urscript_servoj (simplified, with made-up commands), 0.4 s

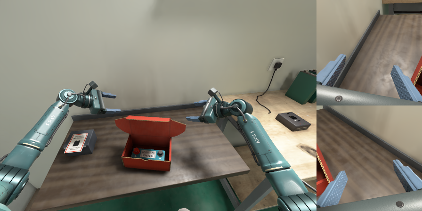R joints 43 15 -24 75 -118 62 -60, 643 -64 218, 49 70 -52, 87 -37 32, 85. L joints 34 40 -11 75 -95 63 -74, 624 323 227, 64 -60 -49, -77 -52 -36, 85. Torso joints 473. Base. Head 10 36. Camera 116 15 617, 80 14 -59, 17 -99 0
right: servoj([0.7460, 0.2538, -0.4200, 1.3162, -2.0529, 1.0823, -1.0442])
right: rq_move(57)
left: servoj([0.5932, 0.7032, -0.1876, 1.3138, -1.6563, 1.0911, -1.2987])
left: rq_move(58)
set_torso([0.473])
set_base([0.000, 0.000, 0.0000])
set_head([0.1721, 0.6266])

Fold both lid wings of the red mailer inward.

right: servoj([0.6169, 0.2699, -0.4037, 1.3918, -2.1267, 0.9133, -1.0539])
left: servoj([0.5173, 0.6961, -0.1382, 1.2503, -1.6057, 1.0491, -1.4537])
set_torso([0.472])
